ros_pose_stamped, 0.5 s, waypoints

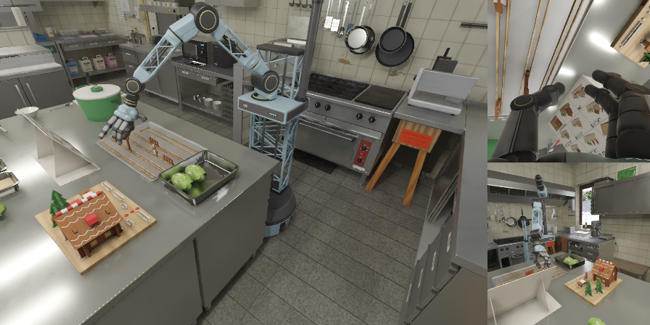R 829 -366 153, 41 -13 -90, 85 41 32, 36, tips 0 -19 176, 30 50 178, 0 40 178, -30 115 164. Base. Camera 1345 827 794, -66 -49 -57, -62 79 3
pose: {position: {x: 0.8287, y: -0.3655, z: 0.1530}, orientation: {x: 0.542, y: 0.811, z: 0.059, w: 0.211}}
gripper: {position: 0.0358}
thumb: {thumb_x: 0.0000, thumb_y: -0.0188, thumb_z: 0.1760}
index: {index_x: 0.0303, index_y: 0.0502, index_z: 0.1781}
middle: {middle_x: 0.0000, middle_y: 0.0403, middle_z: 0.1778}
ring: {ring_x: -0.0303, ring_y: 0.1151, ring_z: 0.1643}
base: {forward: 0.0000, left: 0.0000, turn_left: 0.000}

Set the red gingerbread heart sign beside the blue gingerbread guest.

pose: {position: {x: 0.7424, y: -0.4501, z: 0.1368}, orientation: {x: 0.682, y: 0.703, z: 0.065, w: 0.191}}
gripper: {position: 0.0355}
thumb: {thumb_x: 0.0000, thumb_y: -0.0189, thumb_z: 0.1753}
index: {index_x: 0.0303, index_y: 0.0505, index_z: 0.1779}
middle: {middle_x: 0.0000, middle_y: 0.0405, middle_z: 0.1777}
ring: {ring_x: -0.0303, ring_y: 0.1149, ring_z: 0.1646}
base: {forward: 0.0001, left: 0.0000, turn_left: 0.000}
